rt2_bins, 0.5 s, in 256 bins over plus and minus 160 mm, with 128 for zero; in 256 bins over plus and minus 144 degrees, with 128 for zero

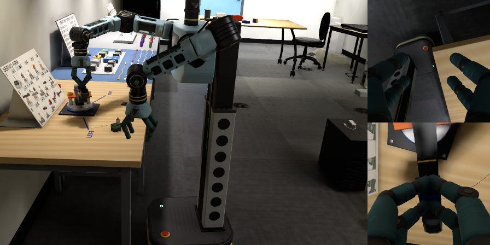R 534 -60 170, 1 -1 -100, -99 -17 -1, 0, tips 19 -2 127, 19 5 132, -19 4 129, -19 -3 130. L 280 438 136, -6 -17 -98, 94 -34 0, 54, tips 19 35 131, 19 -35 131, -19 -35 131, -19 35 131. Base. Camera 315 1659 674, -14 -92 -37, -99 13 6

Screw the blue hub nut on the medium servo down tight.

0 128 128 128 128 128 74 255 128 128 128 128 128 128 128 128 128 128 128 128 128 128 128 128 128 128 131 128 128 128 128 128 128 128 128 128 128 128 128 128 128 128
